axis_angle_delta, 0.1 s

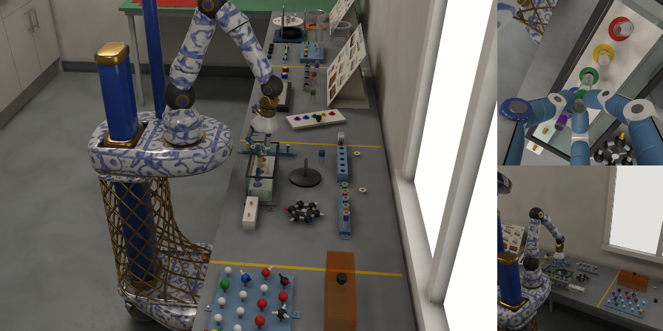R 341 -38 159, -17 0 -99, 99 1 -17, 10, tips 0 -14 146, 11 6 146, -11 7 147. Base. Camera 520 -1665 1173, -11 83 -55, 99 12 -1

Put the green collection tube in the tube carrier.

position: 0.1 0.1 0.0; rotation: -0.91 0.41 0.00 1.1; gripper: 0.0; thumb: 0.0 1.0 -0.5; index: -1.3 -0.7 -0.7; middle: 1.4 -0.9 -0.8
base: 0.0 0.0 0.0
